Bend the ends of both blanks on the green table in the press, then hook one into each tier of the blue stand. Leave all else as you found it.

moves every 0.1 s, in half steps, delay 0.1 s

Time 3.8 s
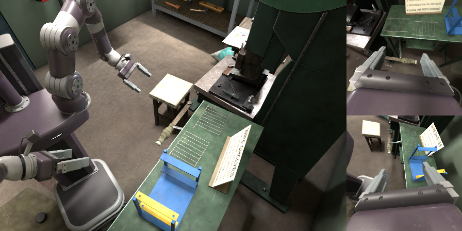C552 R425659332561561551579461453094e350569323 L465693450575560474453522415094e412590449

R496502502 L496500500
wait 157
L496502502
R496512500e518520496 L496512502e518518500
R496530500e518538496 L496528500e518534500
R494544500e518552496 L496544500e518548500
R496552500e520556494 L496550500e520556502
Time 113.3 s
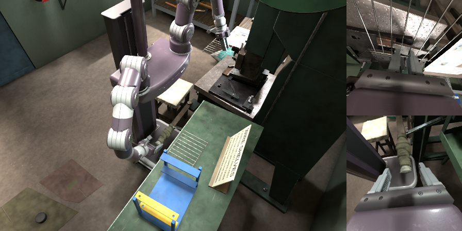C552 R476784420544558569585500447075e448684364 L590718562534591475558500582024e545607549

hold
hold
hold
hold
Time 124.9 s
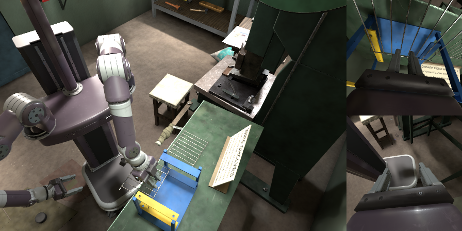C552 R375784357562558553565500424075e329684313 L488721332538591482546499589024e453611380

L576502462500500498500
L564506468
L550506474
L540506480
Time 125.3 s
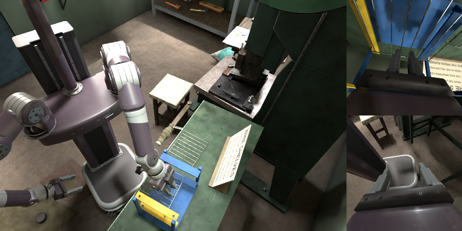C552 R375784357562558553565500424075e329684313 L502722325538591482546498589024e460614376

L532506484498500498500
L516504490
hold
hold
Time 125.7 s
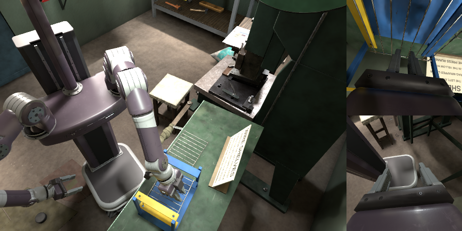C552 R375783357562558553565500424075e329684313 L509723321538591481547499589024e465618374

hold
hold
hold
L496500506
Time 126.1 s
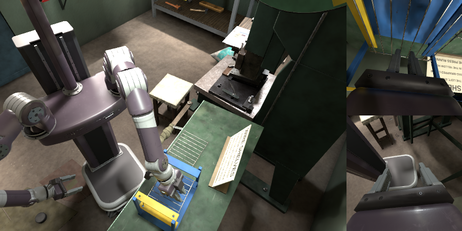C552 R375783357562558553565500424075e329684313 L509723321538590481547499588024e465618374

hold
L494500504
hold
hold
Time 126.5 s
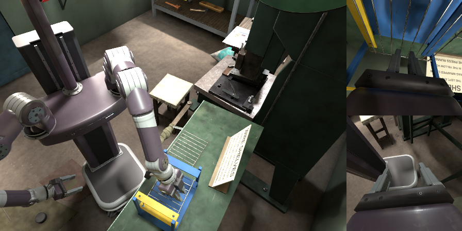C552 R375783357562558553565500424075e329684313 L509723321538590481547499588024e464618374

hold
hold
hold
hold
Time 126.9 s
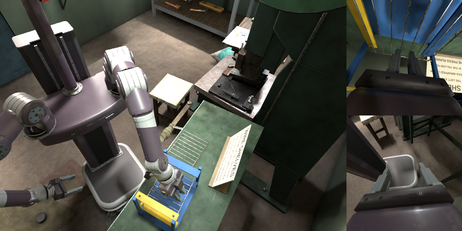C552 R375783357562558553565500424075e329684313 L509723321538590481547499588024e464618374

hold
hold
hold
hold
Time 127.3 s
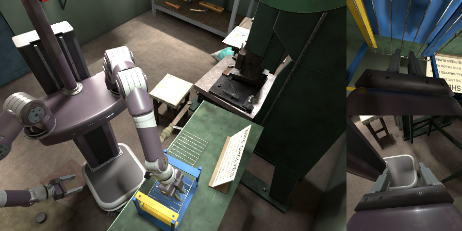C552 R375783357562558553565500424075e329684313 L509723321538590481547499589024e464618374

hold
hold
hold
hold
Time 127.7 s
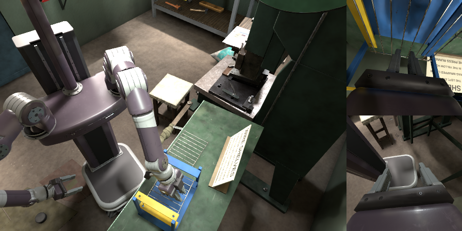C552 R375783357562558553565500424075e329684313 L509723321538590481547499588024e464618374

hold
hold
hold
hold
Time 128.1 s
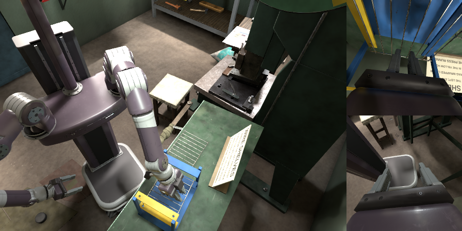C552 R375783357562558553565500424075e329684313 L509723321538590481547499588024e464618374

hold
hold
hold
hold
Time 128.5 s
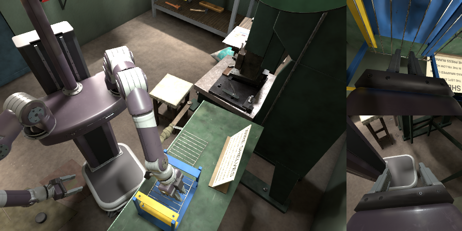C552 R375783357562558553565500424075e329684313 L509723321538590481547499588024e464618374

hold
hold
hold
hold
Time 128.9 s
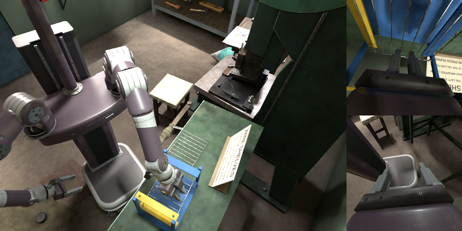C552 R375783357562558553565500424075e329684313 L509723321538590481547499589024e464618374

hold
hold
hold
hold
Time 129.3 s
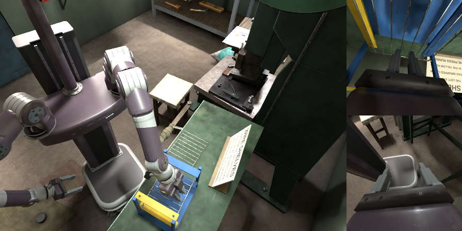C552 R375783357562558553565500424075e329684313 L509723321538590481547499588024e464618374

hold
hold
hold
hold
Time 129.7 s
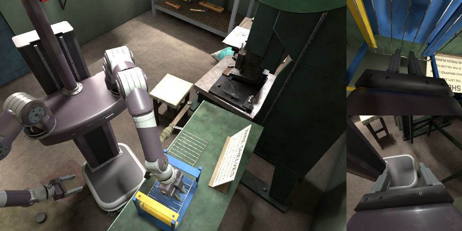C552 R375783357562558553565500424075e329684313 L509723321538590481547499588024e464618374

hold
hold
hold
hold
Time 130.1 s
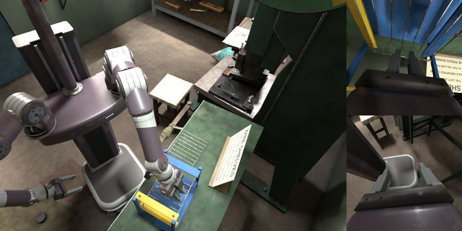C552 R375783357562558553565500424075e329684313 L509723321538590481547499588024e464618374

hold
hold
hold
hold
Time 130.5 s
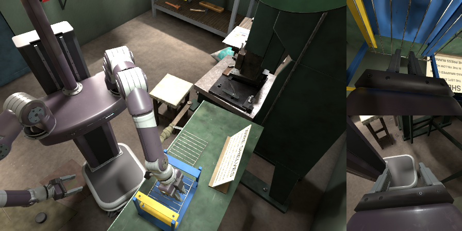C552 R375783357562558553565500424075e329684313 L509723321538590481547499589024e464618374

hold
hold
hold
hold
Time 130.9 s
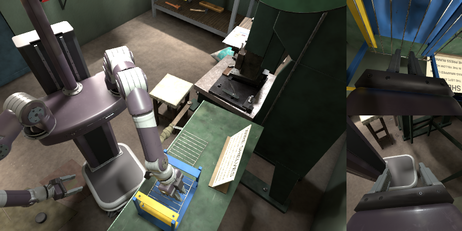C552 R375783357562558553565500424075e329684313 L509723321538590481547499589024e464618374

hold
hold
hold
hold
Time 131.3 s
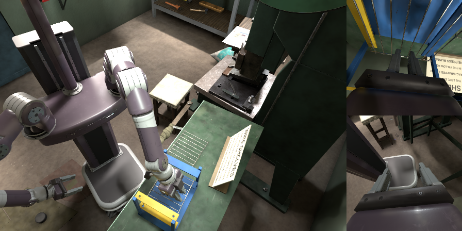C552 R375783357562558553565500424075e329684313 L509723321538590481547499588024e464618374

hold
hold
hold
hold
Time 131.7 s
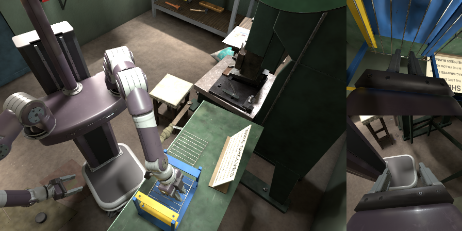C552 R375783357562558553565500424075e329684313 L509723321538590481547499588024e464618374

hold
hold
hold
hold
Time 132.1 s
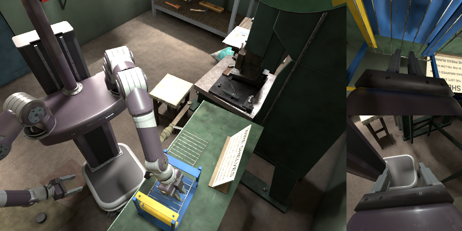C552 R375783357562558553565500424075e329684313 L509723321538590481547499588024e464618374

hold
hold
hold
hold
